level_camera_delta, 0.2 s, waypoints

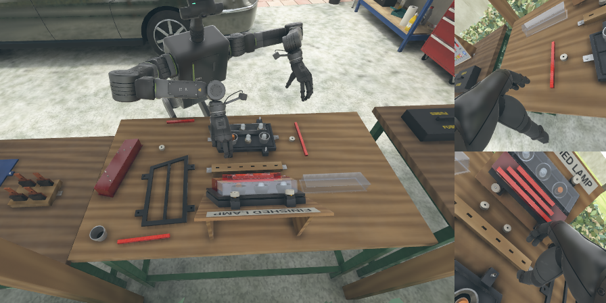R -11 668 566, 0 100 -1, 21 -1 -98, 57, tips 15 11 124, 24 83 125, 7 83 125, -10 41 66, -21 39 59. L 326 647 897, 0 100 0, -53 0 85, 96, tips 15 12 123, 21 -106 124, 4 -106 125, -13 -107 122, -28 -104 102. Base. Camera 783, 0 77 63, 100 1 0

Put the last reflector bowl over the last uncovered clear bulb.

R446496461500502500501t500500500i500500500m500500500r500500500l501500499 L500499500 B500500500
